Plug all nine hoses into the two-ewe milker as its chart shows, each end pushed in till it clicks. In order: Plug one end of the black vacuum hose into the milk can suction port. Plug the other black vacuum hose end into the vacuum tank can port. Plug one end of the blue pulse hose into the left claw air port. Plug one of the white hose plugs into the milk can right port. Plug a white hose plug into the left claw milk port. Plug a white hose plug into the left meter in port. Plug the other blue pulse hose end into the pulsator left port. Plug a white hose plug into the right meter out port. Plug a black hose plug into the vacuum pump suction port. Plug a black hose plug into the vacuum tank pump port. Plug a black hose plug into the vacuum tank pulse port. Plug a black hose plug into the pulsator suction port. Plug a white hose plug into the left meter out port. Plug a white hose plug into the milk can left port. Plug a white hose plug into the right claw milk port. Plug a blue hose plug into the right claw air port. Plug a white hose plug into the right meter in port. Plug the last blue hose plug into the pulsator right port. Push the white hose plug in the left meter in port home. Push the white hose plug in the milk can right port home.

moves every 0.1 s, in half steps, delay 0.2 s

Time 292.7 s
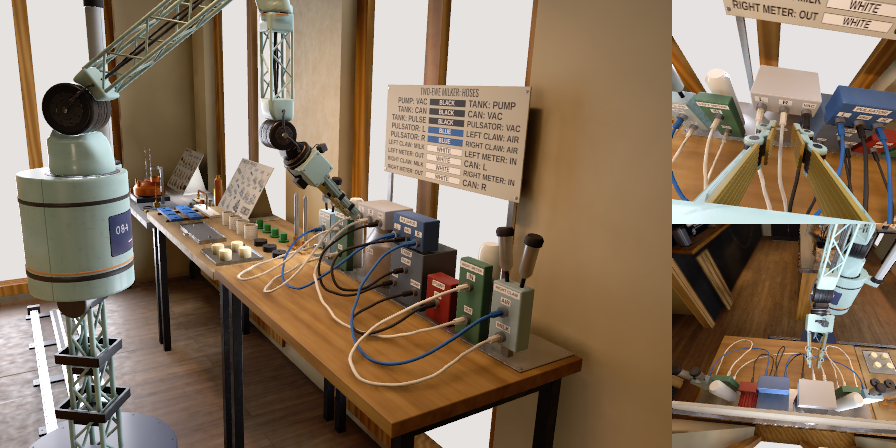C514 R515600681562569536550500413030e451424651

R527516520503500493500
R523516517503500493500
R511506508
hold
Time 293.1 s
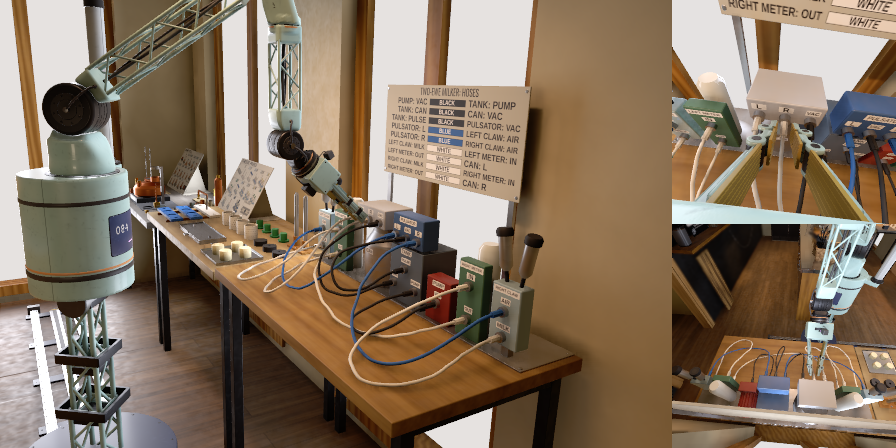C514 R522604686564566538550500414025e456431653

hold
R500502500500500500475
hold
R500500500
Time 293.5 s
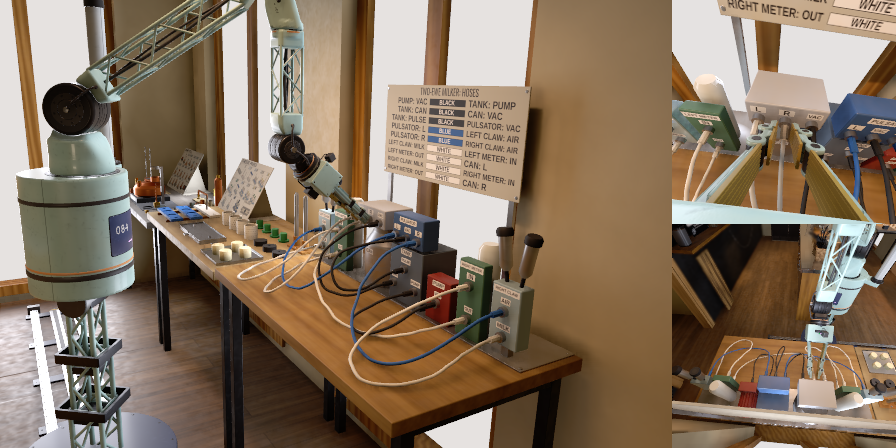C514 R523605686566565538550500414025e457432654

hold
hold
hold
hold
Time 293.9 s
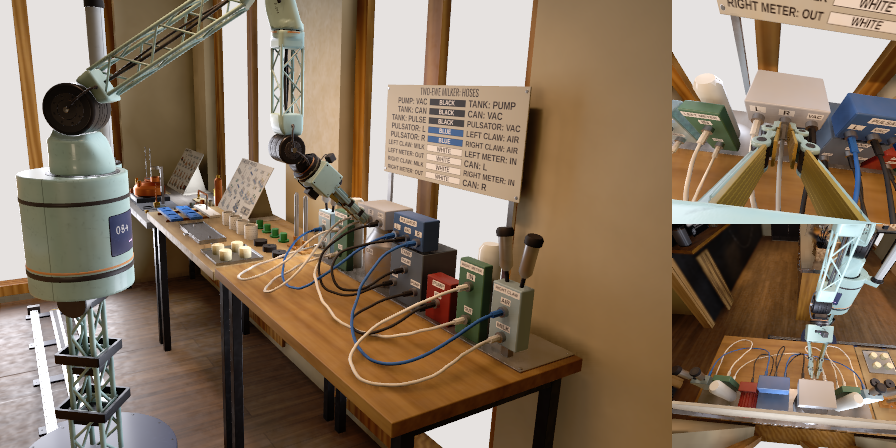C514 R523605686566565538550500414014e457432654

R500496500497500507500
R502492502492500513500
R502492502493500509500
R503494504
R505496505
